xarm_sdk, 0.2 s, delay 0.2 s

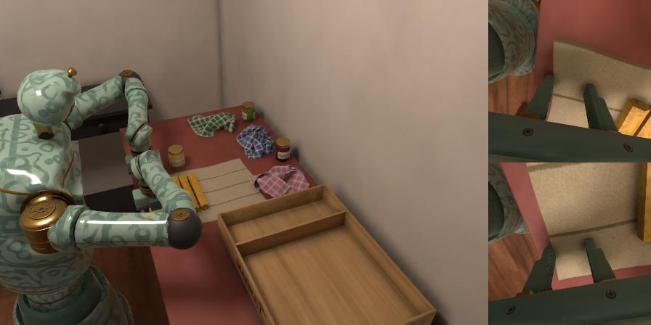R 369 -81 13, 1 0 -100, 100 0 1, 40. L 371 100 13, 0 -1 -100, 100 -1 0, 40. Base. Camera 308 -1020 906, 28 75 -60, 93 -35 -1
right.set_servo_cartesian([369.0, -81.1, 13.3, 179.7, 0.3, 90.3])
right.set_gripper_position(306)
left.set_servo_cartesian([371.0, 99.8, 13.3, -180.0, 0.5, 89.4])
left.set_gripper_position(306)
base.move(0.0, 0.0, 0.0)

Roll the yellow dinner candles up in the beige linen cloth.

right.set_servo_cartesian([370.3, -80.5, 11.8, 179.7, 0.3, 90.3])
right.set_gripper_position(283)
left.set_servo_cartesian([373.2, 99.8, 11.8, -180.0, 0.5, 89.4])
left.set_gripper_position(275)
base.move(0.2, 0.0, 0.0)
